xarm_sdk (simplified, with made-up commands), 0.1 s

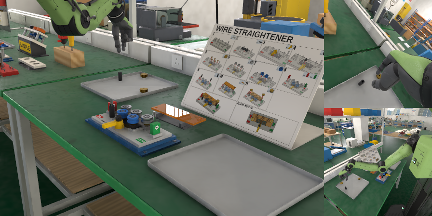R 694 -201 142, 0 0 -100, 99 -11 0, 11, tips 16 28 124, 15 65 126, 6 44 74, -10 40 66. Base. Camera -648 -693 423, 91 22 -35, 24 -97 1
arm.set_servo_cartesian([694.1, -200.8, 142.0, -179.9, 0.0, 83.4])
arm.set_gripper_position(99)
arm.move_thumb(15.5, 28.3, 124.5)
arm.move_index(15.1, 65.4, 125.8)
arm.move_middle(6.1, 43.7, 73.9)
arm.move_ring(-10.1, 40.2, 65.7)
base.move(0.0, 0.0, 0.0)

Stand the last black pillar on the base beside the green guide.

arm.set_servo_cartesian([694.1, -200.9, 122.0, -179.9, 0.1, 83.4])
arm.set_gripper_position(100)
arm.move_thumb(15.5, 28.2, 124.5)
arm.move_index(15.0, 65.1, 125.7)
arm.move_middle(6.0, 43.7, 74.1)
arm.move_ring(-10.1, 40.9, 64.9)
base.move(-0.2, 0.0, 0.0)
